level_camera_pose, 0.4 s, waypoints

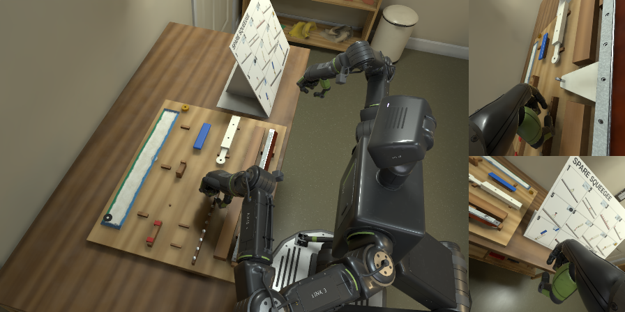R 290 856 923, 0 100 -1, -89 0 46, 7, tips 17 31 106, 18 63 108, 6 43 74, -10 40 66, -22 39 60. L -26 909 539, -33 92 -19, 54 2 -84, 5, tips 17 -32 106, 18 -62 108, 7 -43 74, -10 -40 66, -21 -39 59. Base. Camera 945, 3 79 61, 100 -4 0
R573714481500600499411500546007t500500500i500500500m500500500r500500500l500500500 L494727385467592481554502416005t500500500i500500500m500500500r500500500l500500500 B500500500

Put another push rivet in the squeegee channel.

R573714481500600499411500546008t500499501i500500501l500500499 L494727385467592481554502416000t500495500i500506500l501500499
